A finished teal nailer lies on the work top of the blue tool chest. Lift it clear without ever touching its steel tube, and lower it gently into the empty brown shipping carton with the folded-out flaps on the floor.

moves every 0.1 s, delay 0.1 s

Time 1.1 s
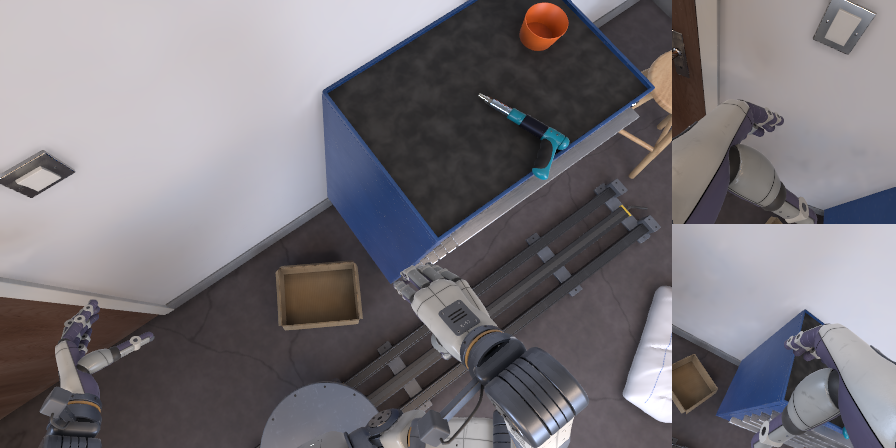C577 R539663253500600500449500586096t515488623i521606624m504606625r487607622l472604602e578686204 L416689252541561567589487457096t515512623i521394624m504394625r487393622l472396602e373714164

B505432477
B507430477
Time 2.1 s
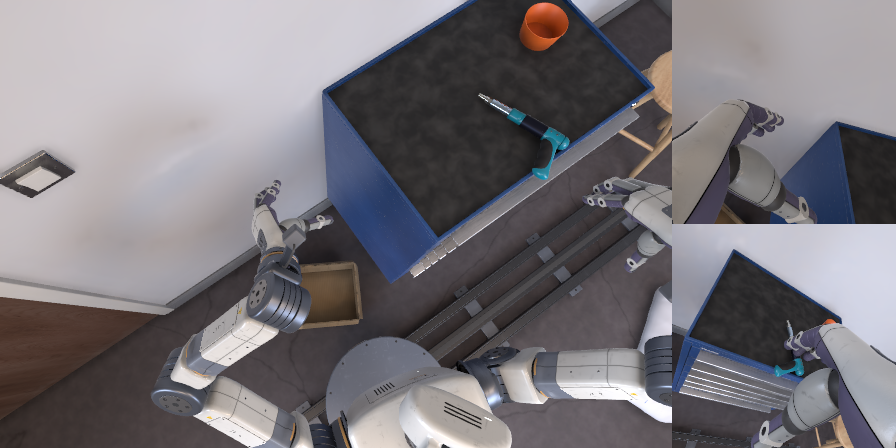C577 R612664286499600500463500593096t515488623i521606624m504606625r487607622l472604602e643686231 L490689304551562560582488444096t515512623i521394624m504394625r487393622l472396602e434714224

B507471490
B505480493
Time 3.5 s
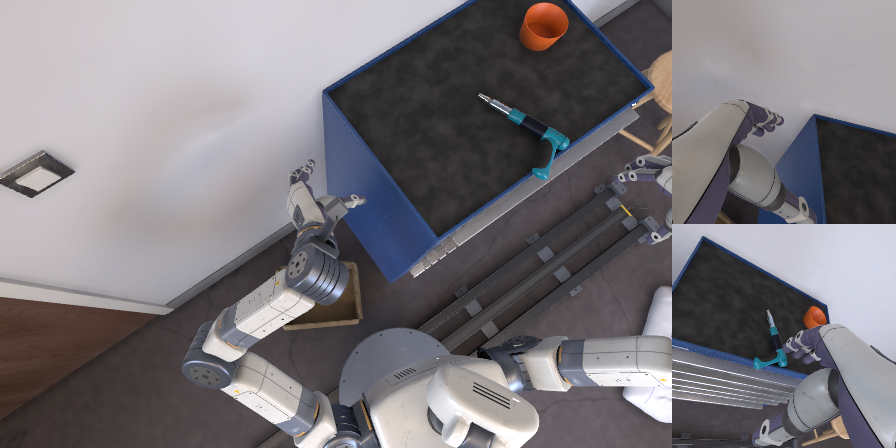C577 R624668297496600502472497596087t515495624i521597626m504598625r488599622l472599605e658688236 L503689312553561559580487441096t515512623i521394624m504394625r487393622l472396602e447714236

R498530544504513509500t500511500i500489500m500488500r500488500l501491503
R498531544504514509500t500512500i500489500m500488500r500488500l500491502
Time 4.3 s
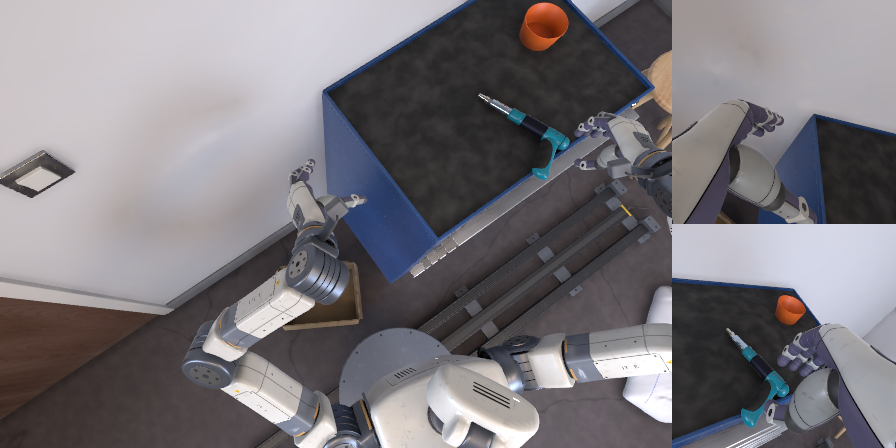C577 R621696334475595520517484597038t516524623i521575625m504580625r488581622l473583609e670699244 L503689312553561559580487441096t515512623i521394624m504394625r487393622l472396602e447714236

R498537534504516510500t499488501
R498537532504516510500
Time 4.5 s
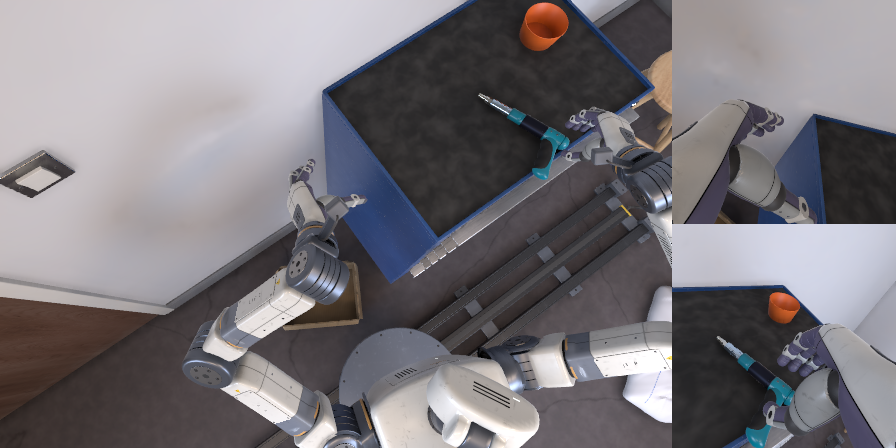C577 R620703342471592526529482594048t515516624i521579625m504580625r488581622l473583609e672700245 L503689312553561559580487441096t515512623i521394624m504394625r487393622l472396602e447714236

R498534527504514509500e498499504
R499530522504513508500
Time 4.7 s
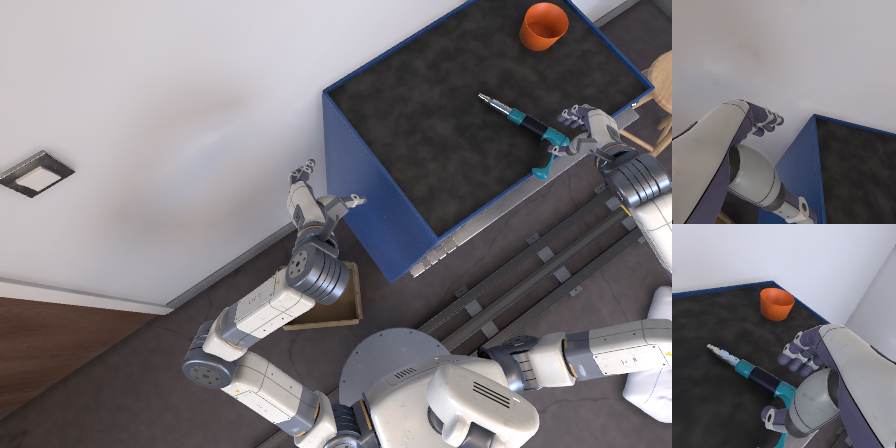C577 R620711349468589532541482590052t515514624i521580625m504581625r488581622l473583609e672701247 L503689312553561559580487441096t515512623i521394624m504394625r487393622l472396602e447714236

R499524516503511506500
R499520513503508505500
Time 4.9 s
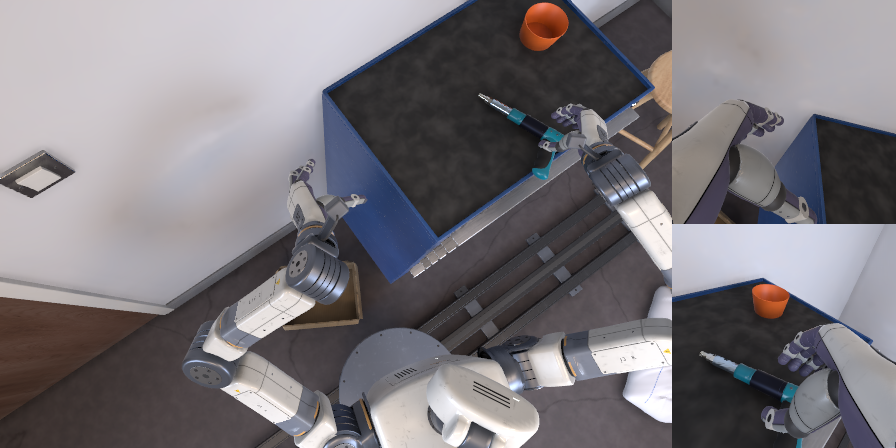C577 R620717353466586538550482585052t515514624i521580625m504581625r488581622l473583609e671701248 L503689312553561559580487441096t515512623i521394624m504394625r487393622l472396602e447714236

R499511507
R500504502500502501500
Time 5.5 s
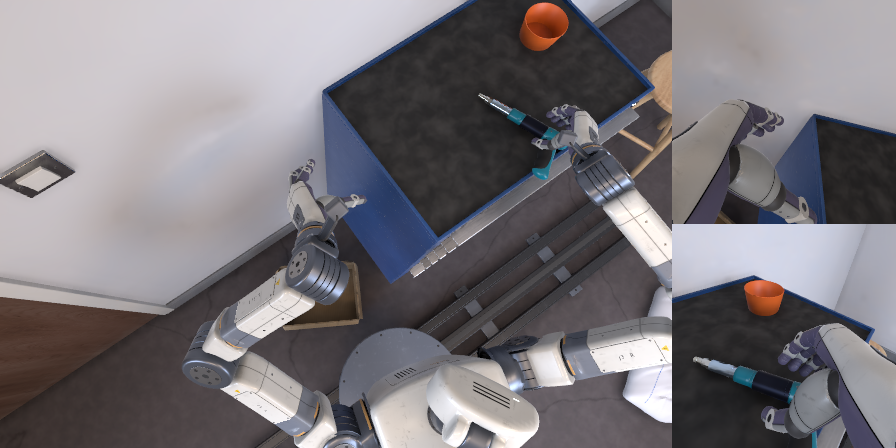C577 R619721356465584541555483582052t515514624i521580625m504581625r488581622l473583609e670700249 L503689312553561559580487441096t515512623i521394624m504394625r487393622l472396602e447714236

R497510523t500502500i500497500m500497500
R497513523t501509499i500496500
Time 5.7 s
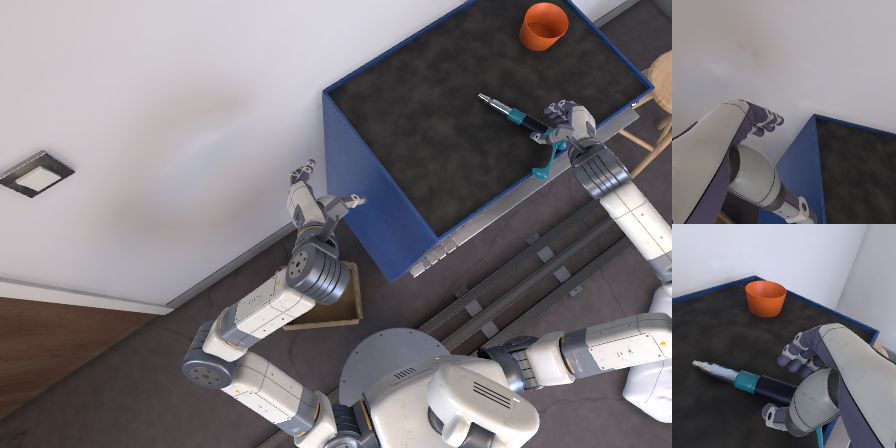C577 R619723361466585541555483582045t515518624i521577625m504579625r488579622l473580609e669699251 L503689312553561559580487441096t515512623i521394624m504394625r487393622l472396602e447714236

R498519517t500498500i500500501
R499523510501499500500i500501500
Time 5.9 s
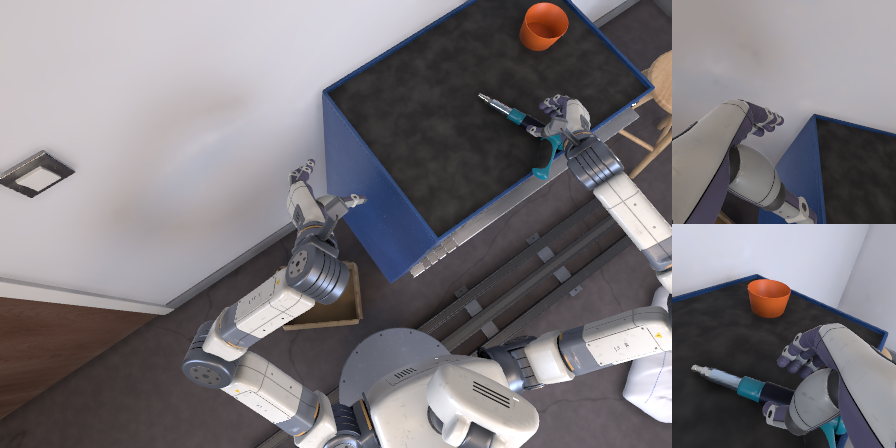C577 R618726365465585541555483582041t515520624i521576625m504578625r488578622l473580609e667699255 L503689312553561559580487441096t515512623i521394624m504394625r487393622l472396602e447714236

R500524505
R500521502
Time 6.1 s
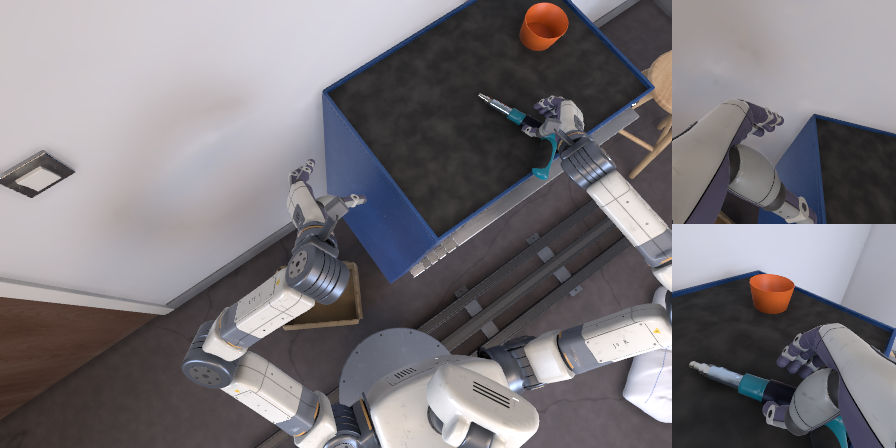C577 R618731367465584541554483582044t515518624i521577626m504577625r488578622l473580609e667700257 L503689312553561559580487441096t515512623i521394624m504394625r487393622l472396602e447714236

R500516500
R500511499
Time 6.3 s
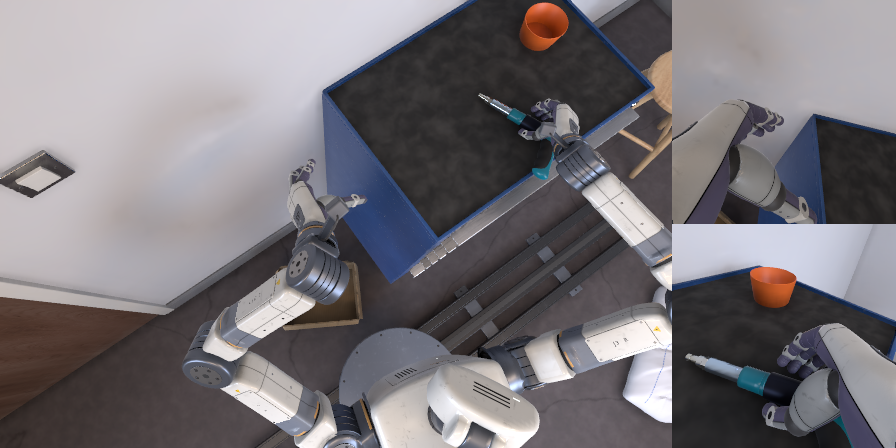C577 R618735367465584541554482582045t515517624i521577625m504577625r488578622l473580609e668701258 L503689312553561559580487441096t515512623i521394624m504394625r487393622l472396602e447714236

R500506499
hold
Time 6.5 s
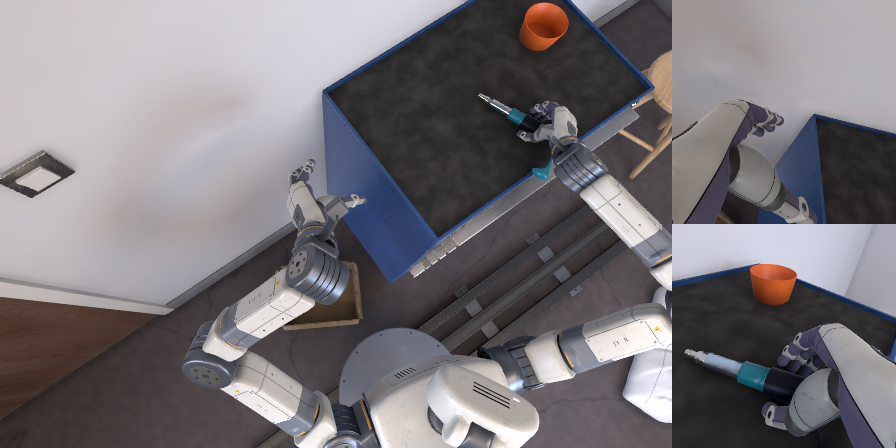C577 R618737367465584541554482582044t516518624i521577625m504577625r488578622l473580609e669702258 L503689312553561559580487441096t515512623i521394624m504394625r487393622l472396602e447714236

Rt499498500
Rt498497500
Rt498503500i500495500m500496500r500495500l500494500
hold
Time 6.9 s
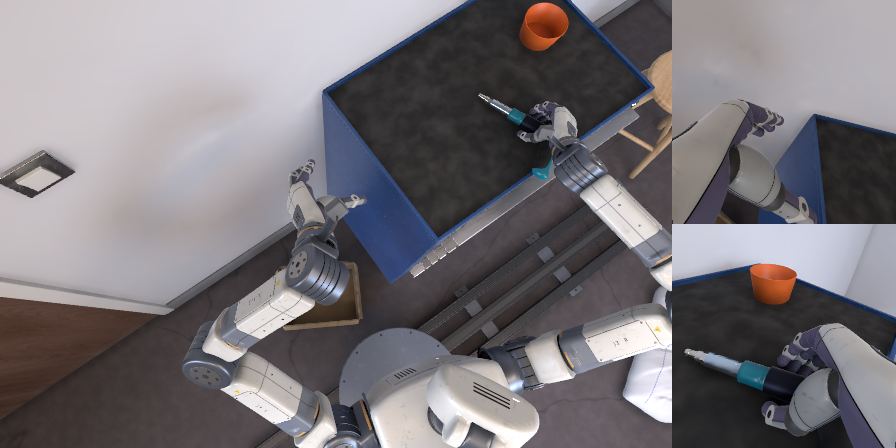C577 R618737367465584541554482582044t516518624i521577625m504577625r488579622l473580609e669702258 L503689312553561559580487441096t515512623i521394624m504394625r487393622l472396602e447714236

Rt499504500m500496500l500494500
Ri500495500m500496500r500495500l500495500
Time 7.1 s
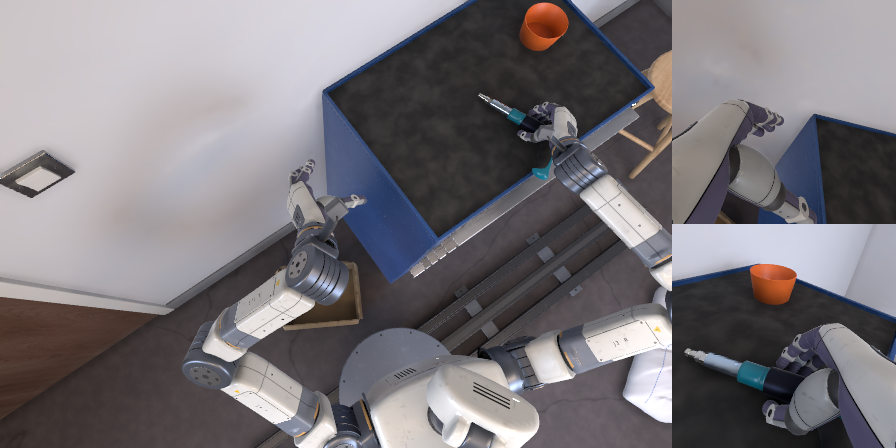C577 R618737367465584541554482582038t516520624i521573625m504574625r488577622l473575609e669702258 L503689312553561559580487441096t515512623i521394624m504394625r487393622l472396602e447714236

Rt499503500m500496500r499495500l500495500
Rt499503500i500496500m500496500r499495500l500495500
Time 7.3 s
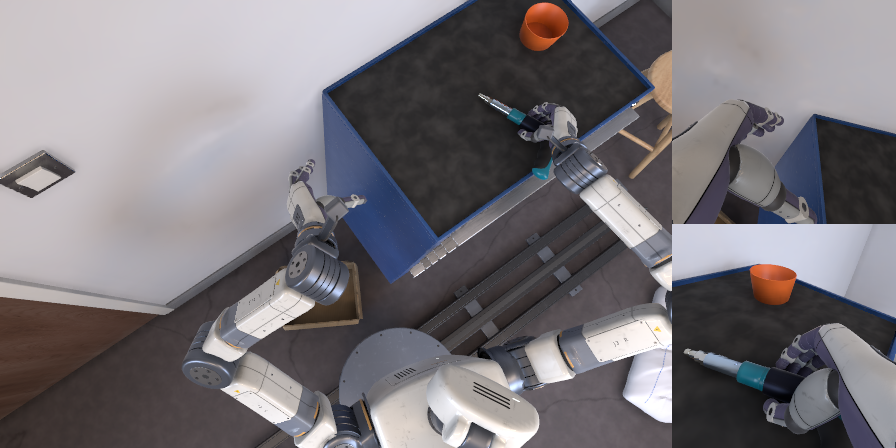C577 R618737367466584542554482582035t516522624i521571625m504572625r488577622l473572609e669702258 L503689312553561559580487441096t515512623i521394624m504394625r487393622l472396602e447714236

Ri500495500m500496500r499495500l500495500
Rt500503500i500500501m500496500r500494500l500495500
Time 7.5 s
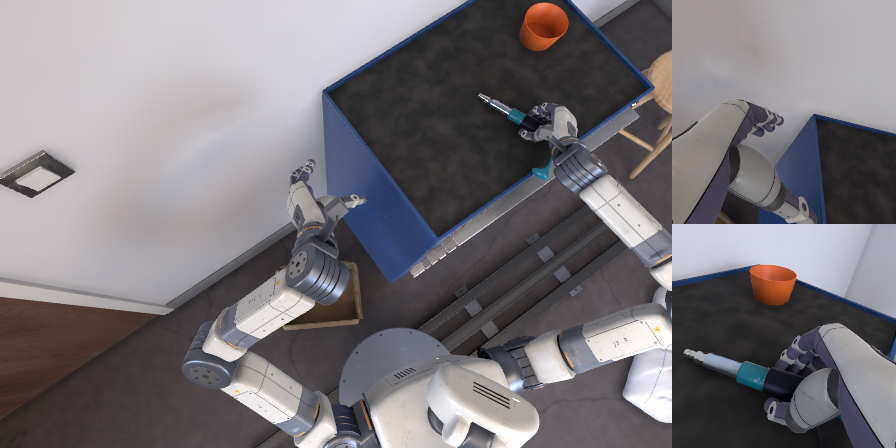C577 R618737367466584542554481582031t515523624i521569625m504569625r488576622l473569609e669702258 L503689312553561559580487441096t515512623i521394624m504394625r487393622l472396602e447714236

Rt500499500i500501500m500496500l500495500
Rm500496500l500495500
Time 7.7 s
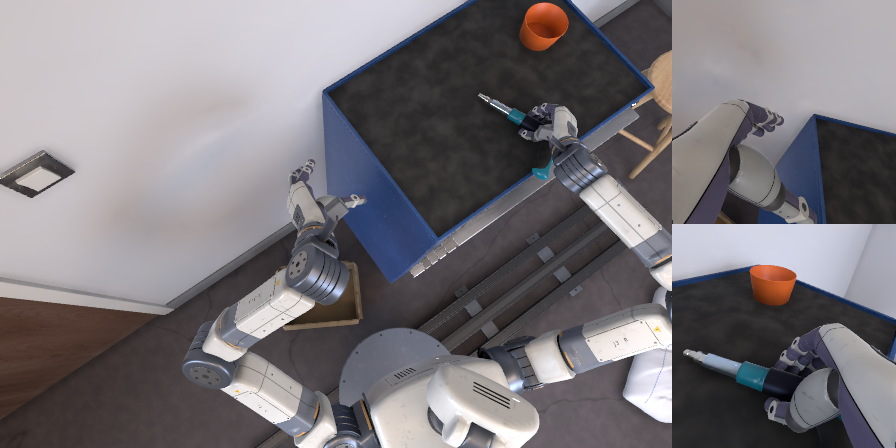C577 R618736367466584542554481582030t515524624i521569626m504567625r488576622l472566609e669702258 L503689312553561559580487441096t515512623i521394624m504394625r487393622l472396602e447714236

Rt500504500i500495499m500499500r499489499l500499500
Rt501517497i500488498m500497499r499486499
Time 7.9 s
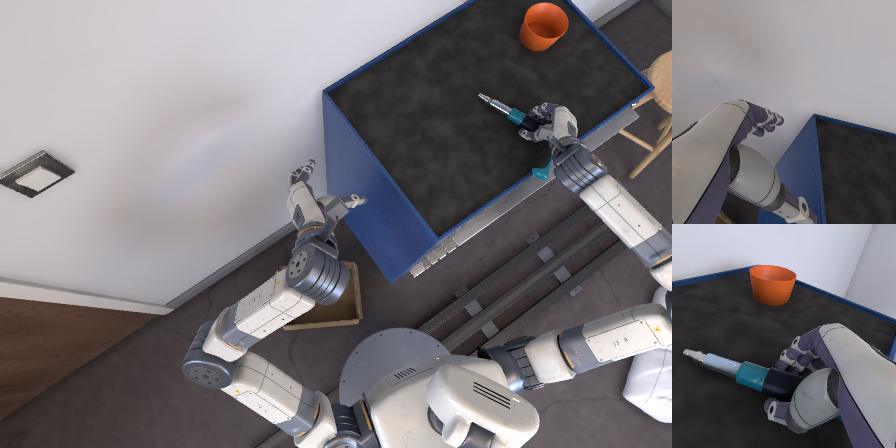C577 R618736367466584542554481582030t515523624i521570626m504566625r488576622l472563609e669702258 L503689312553561559580487441096t515512623i521394624m504394625r487393622l472396602e447714236

Rt503528492i499483496m500494498
Rt503531489i499483495m500492497r500490499
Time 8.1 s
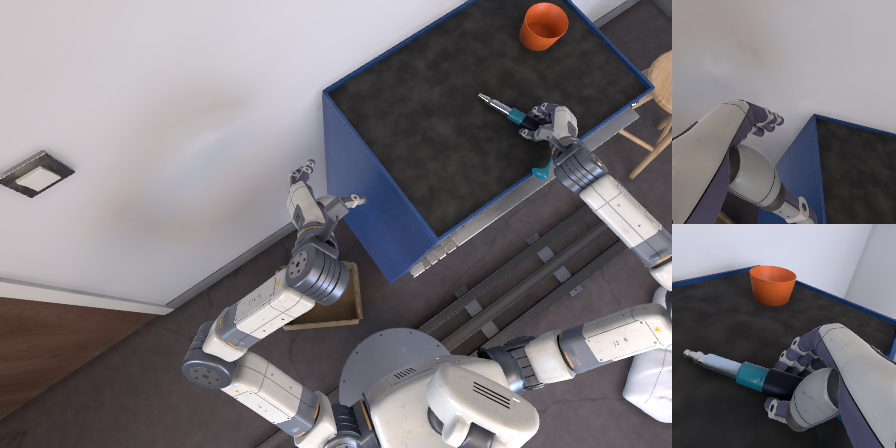C577 R618736367466584542554481582027t515525624i521567626m504566625r488572623l472564609e669702258 L503689312553561559580487441096t515512623i521394624m504394625r487393622l472396602e447714236

Rt504531488i499480493m500490496r500490499l500498500
Rt504530489m501489496
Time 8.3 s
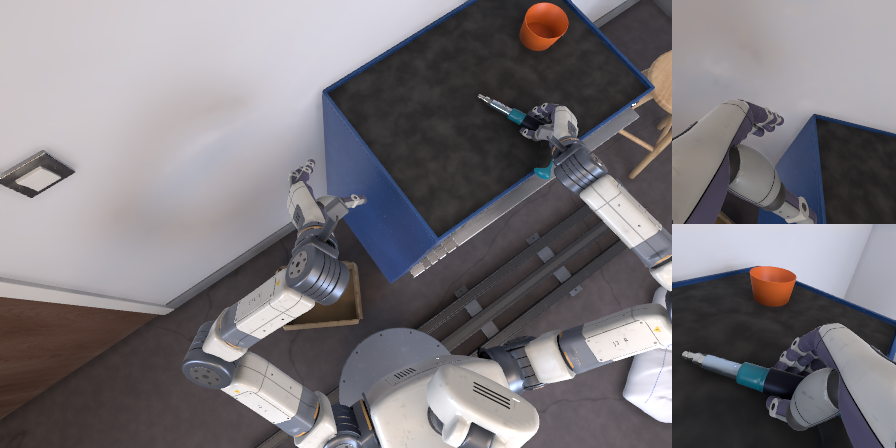C577 R618736367466584542554481582025t514526624i521568626m504566625r488570623l472564609e669702258 L503689312553561559580487441096t515512623i521394624m504394625r487393622l472396602e447714236

R499505500m501489496
hold
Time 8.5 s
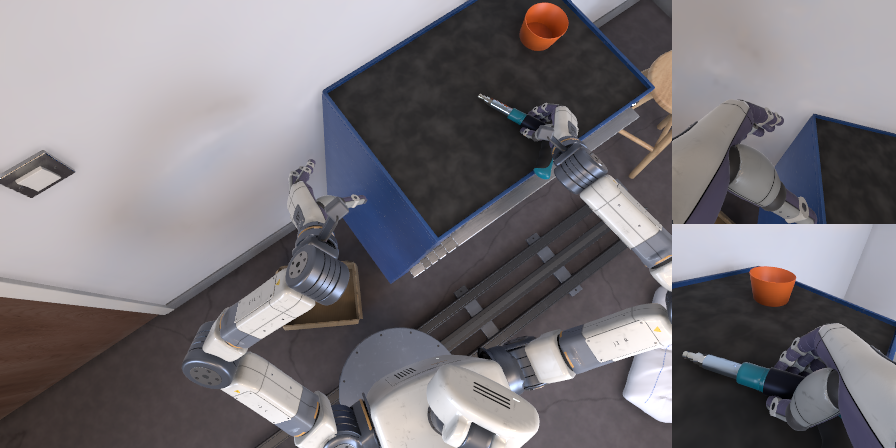C577 R618736367466584542554480582025t514526624i521567626m504566625r488570623l472563609e669702258 L503689312553561559580487441096t515512623i521394624m504394625r487393622l472396602e447714236

hold
R499498500
R499490500
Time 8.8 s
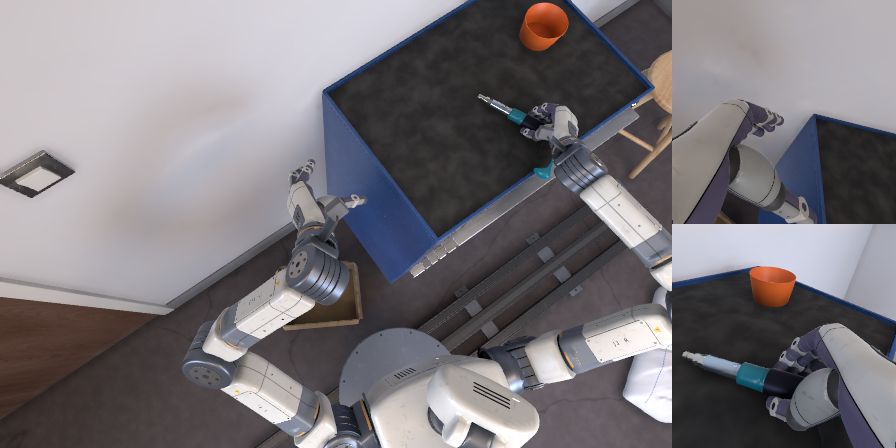C577 R618736367466584542554480582025t514526624i521567626m504566625r488569623l472563609e669702258 L503689312553561559580487441096t515512623i521394624m504394625r487393622l472396602e447714236

R499475500t505531488r499497500
R500462499r500495498
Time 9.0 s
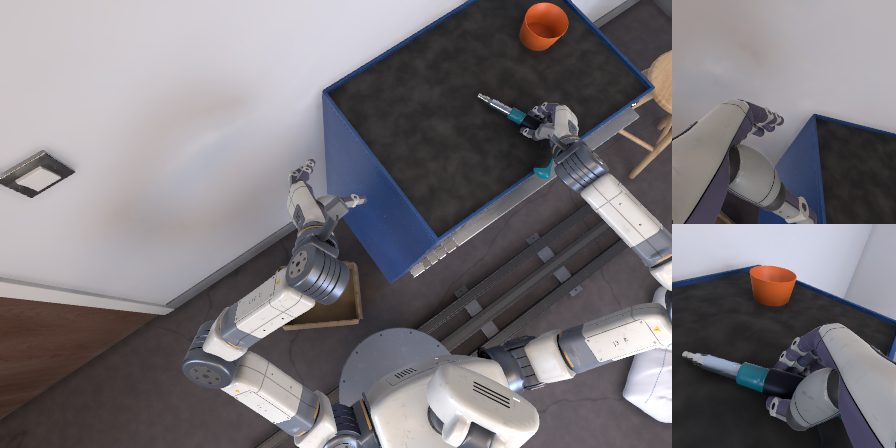C577 R618735367466584541554482582025t514526624i521567626m504565625r488562622l472562609e668702258 L503689312553562559580487441096t515512623i521394624m504394625r487393622l472396602e447714236

R499458499
R499462499e495497503
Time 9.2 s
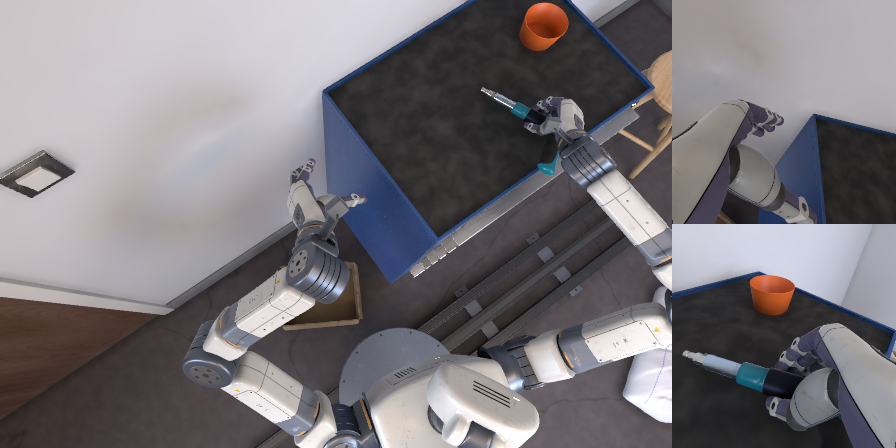C577 R618727367465584541554482582025t515526624i521567626m504565625r487562622l472562609e667700257 L503689312553562559580487441096t515512623i521394624m504394625r487393622l472396602e447714236

R500468500e497499505
R501475500i499480494m500491497r500498500l500499500
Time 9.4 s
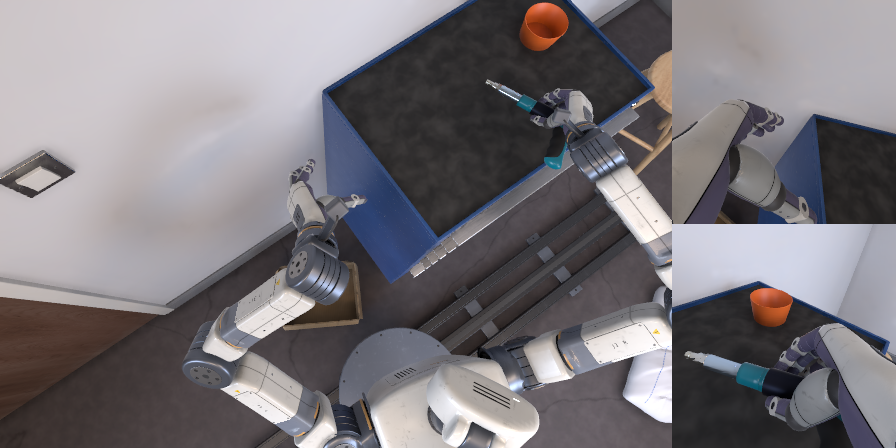C577 R618719367465584541554482582025t515526624i521567626m504565625r487561621l472562609e666699258 L503689312553561559580487441096t515512623i521394624m504394625r487393622l472396602e447714236

R500485500
R500494499
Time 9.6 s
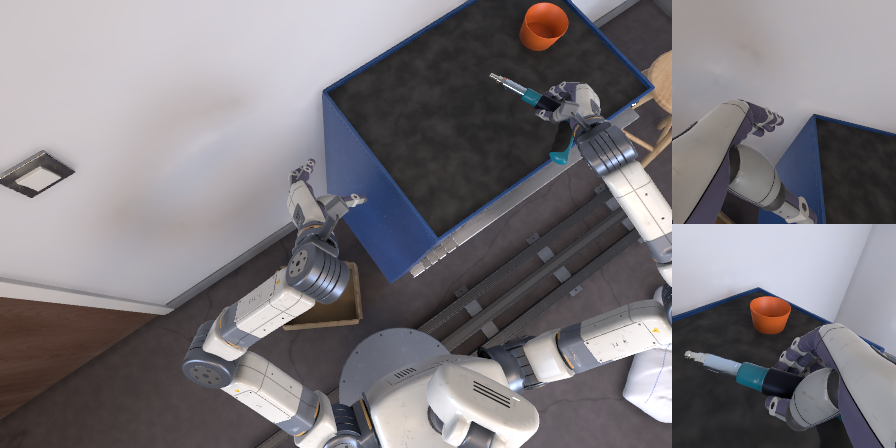C577 R618714367465584541554483582025t515526624i521567626m504565625r487561621l472562609e665699258 L503689312553562559580487441096t515512623i521394624m504394625r487393622l472396602e447714236

hold
Rr501496499l500499500
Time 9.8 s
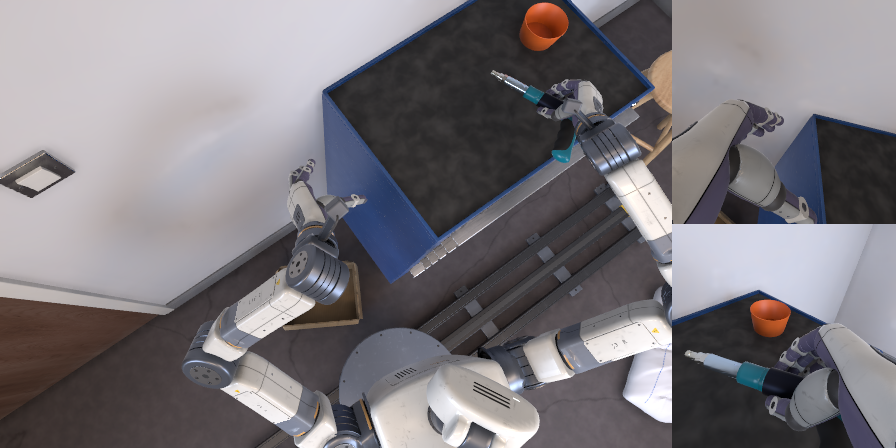C577 R618712367465584541554482582025t515526624i521567626m504565625r487561622l472561609e664698259 L503689312553561559580487441096t515512623i521394624m504394625r487393622l472396602e447714236

B500501500
B498505502
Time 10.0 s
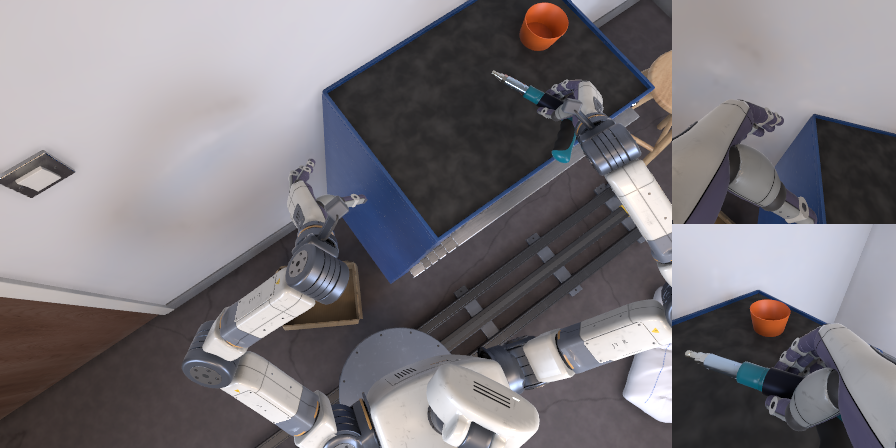C577 R618713367465584541554482582025t515526624i521567626m504565625r487561622l472561609e665698258 L503689312553562559580487441096t515512623i521394624m504394625r487393622l472396602e447714236

B496512505
B494522508
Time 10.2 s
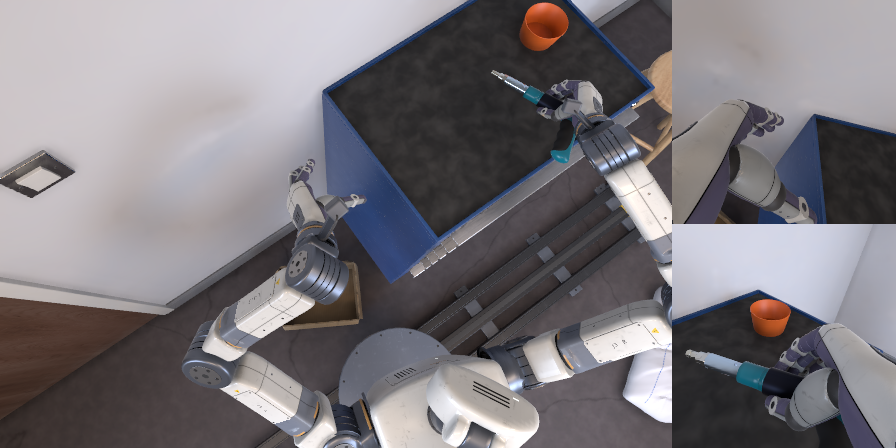C577 R617713367465584541554483582025t516526624i521567626m504565625r488560622l472561609e664698258 L502689312553562559580487441096t515512623i521394624m504394625r487393622l472396602e447714235

B492532512
B490540515
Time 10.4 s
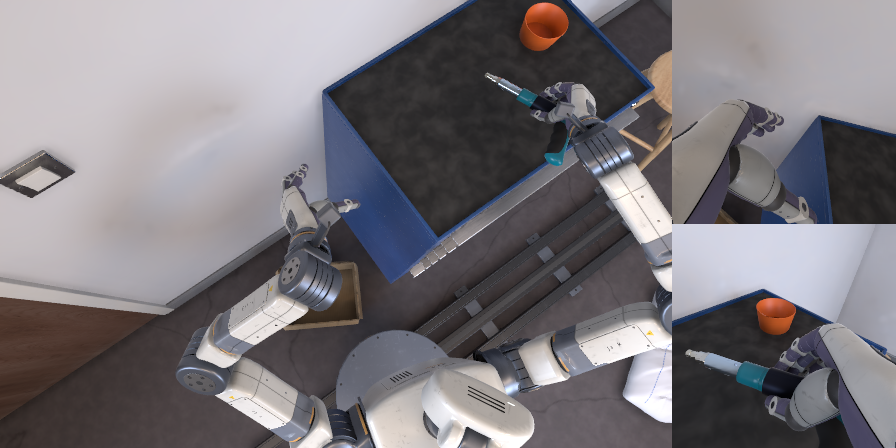C577 R613713365464584541553483583025t516526624i521567626m504565625r488560622l472561609e660698257 L498689309552562559581488442096t515512623i521394624m504394625r487393622l472396602e443714232

B488547518
B487554520
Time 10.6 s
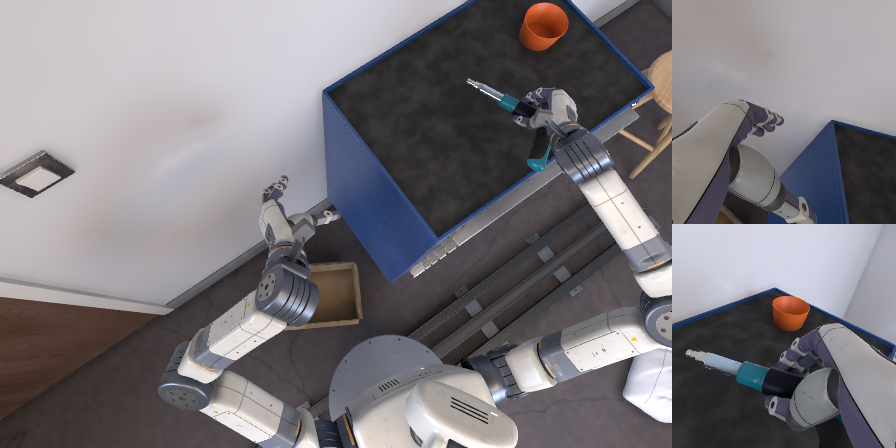C577 R601713361464584540551483584025t516526624i521567626m504565625r488560622l472561609e651698254 L488689302551562560582487444096t515512623i521394624m504394625r487393622l472396602e435714224

B487559522
R498498499 B488563523
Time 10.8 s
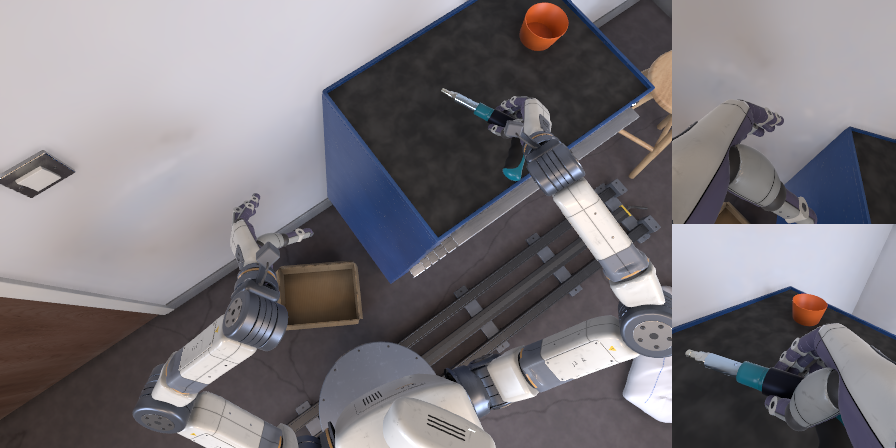C577 R587713356462584539549483585025t516526624i521567626m504565625r488560622l472560609e640698250 L475689293549562562584488447096t515512623i521394624m504394625r487393622l472396602e424714214

B488567525
Rt502531488m501491496r500498499 B488568525
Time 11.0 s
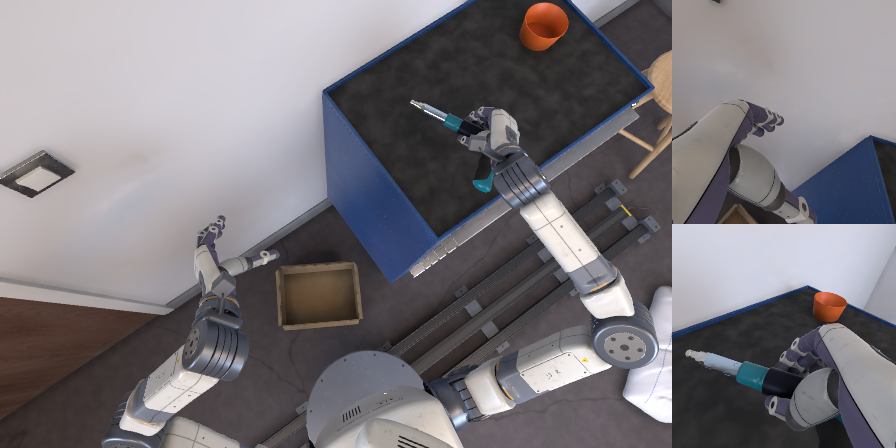C577 R569713349461584537546482587025t516526624i521567626m504565625r488560622l472560609e626698246 L460689283547562564585487449096t515512623i521394624m504394625r487393622l472396602e412714202

B490569525
B492568525
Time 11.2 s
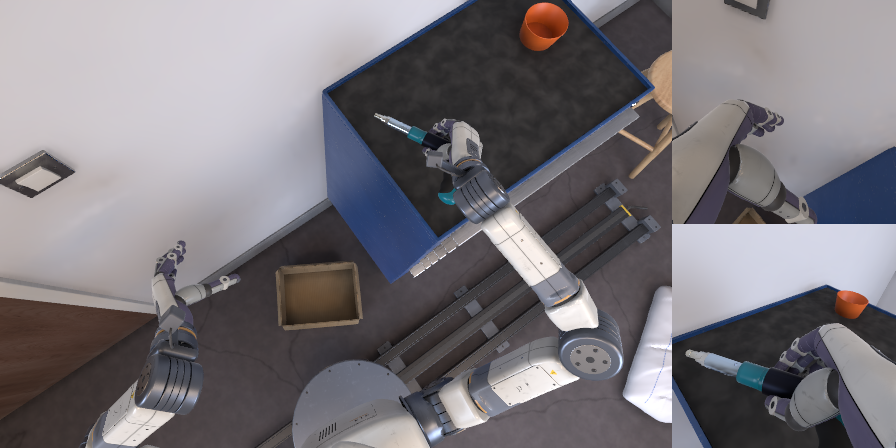C577 R550713342460584536543482589025t516526624i521567626m504565625r488560622l472560609e611698240 L443689272544562565587487453096t515512623i521394624m504394625r487393622l472396602e398714188

B493565524
B494562523
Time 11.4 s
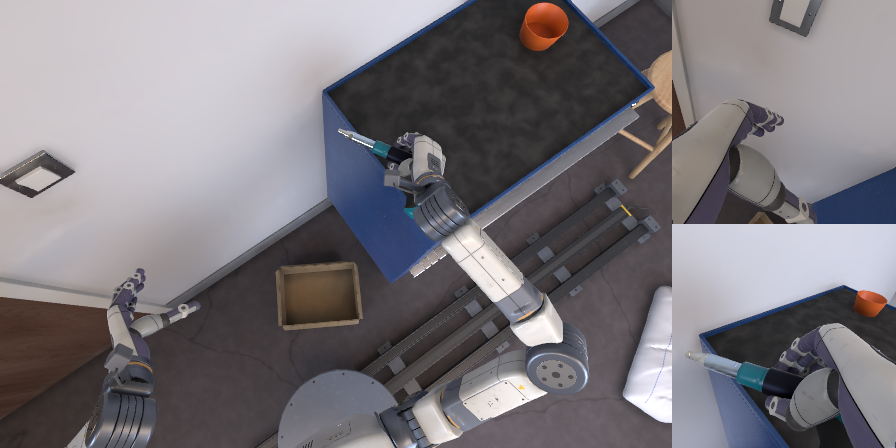C577 R531712334459584535539482590025t515526624i521567626m504565625r487561622l472561609e595698235 L426689260542561567589487456096t515512623i521394624m504394625r487393622l472396602e385714175

B496556521
B498550518
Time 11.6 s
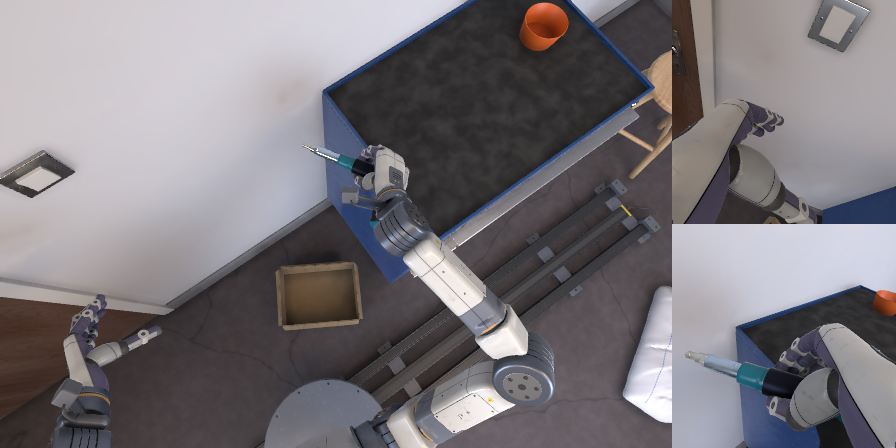C577 R513712327458584533536482592025t515526624i521567626m504565625r487561622l472561609e581698230 L411689249540561568590487459096t515512623i521394624m504394625r487393622l472396602e374714163

B498543516
B499535513
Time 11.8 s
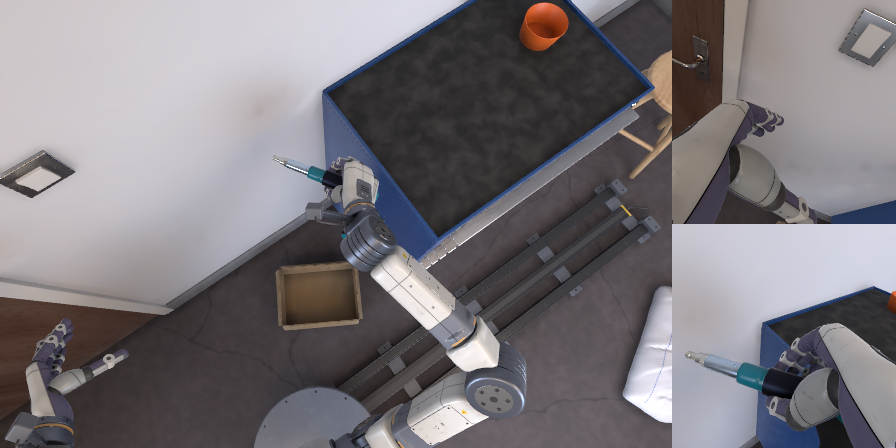C577 R499712321457584532533482593025t515526624i521567626m504565625r487561622l472561609e570698227 L399689240538561570591487462096t515512623i521394624m504394625r487393622l472396602e364714153

B500526510
B500516506
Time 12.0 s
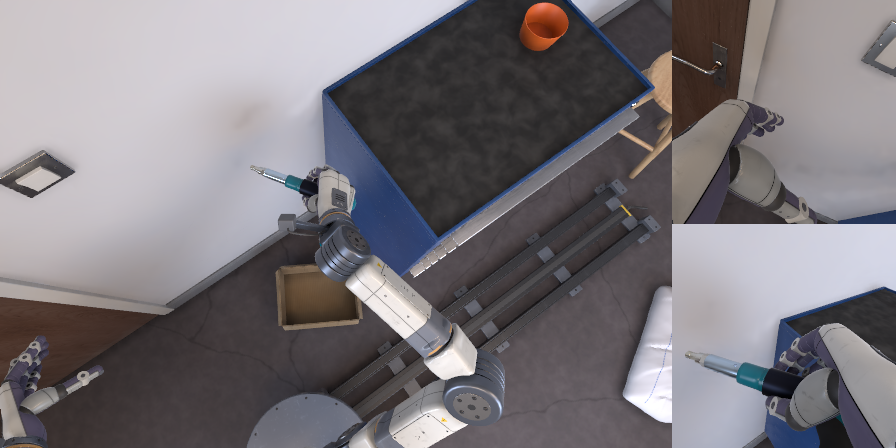C577 R488712317456584531532482593025t515526624i521567626m504565625r487561622l472561609e561698224 L391689234536561570592487464096t515512623i521394624m504394625r487393622l472396602e357714146

hold
hold
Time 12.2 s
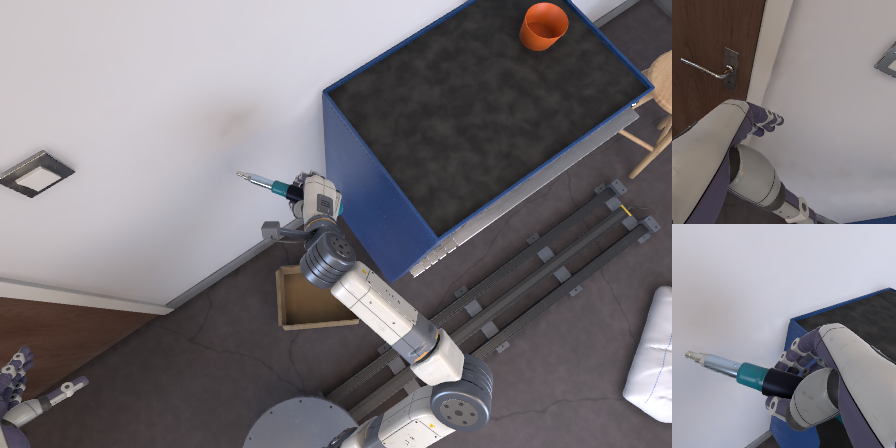C577 R483712314456584531531482594025t515526624i521567626m504565625r487561622l472561609e557698222 L386689230535561571593487465096t515512623i521394624m504394625r487393622l472396602e354714142

hold
hold
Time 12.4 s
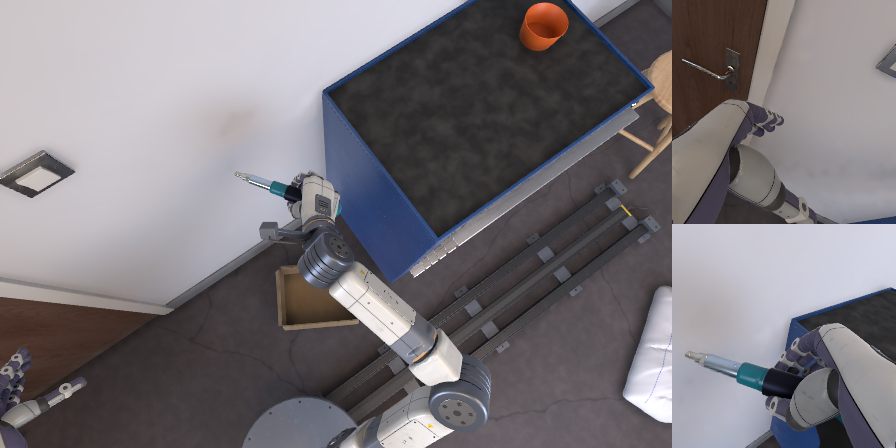C577 R483712315456584530531482594025t515526624i521567626m504565625r487561622l472561609e557698222 L387689231535561571593487465096t515512623i521394624m504394625r487393622l472396602e354714142

hold
R500511497500499500500
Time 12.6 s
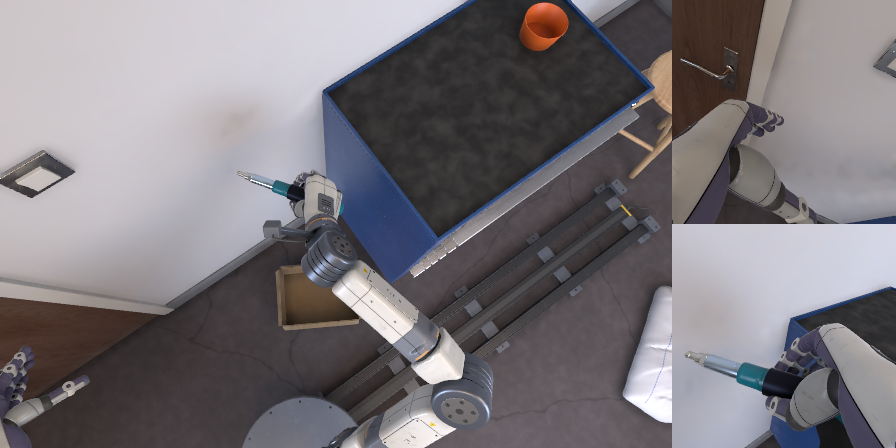C577 R484713315455584530531482594025t515526624i521567626m504565625r487561622l472561609e557698222 L387689231535562570593487465096t515512623i521394624m504394625r487393622l472396602e354714143

R502526496500498500500
R504540495500497500500
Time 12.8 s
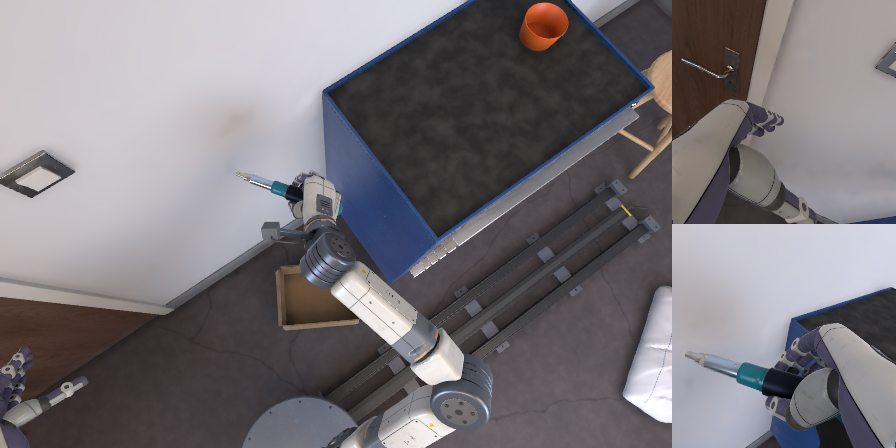C577 R483714314455584530530482594025t515526624i521567626m504565625r487561622l472561609e558699222 L387689231535561571593487465096t515512623i521394624m504394625r487393622l472396602e354714143

R503547494500496500500
R502550492499496500500
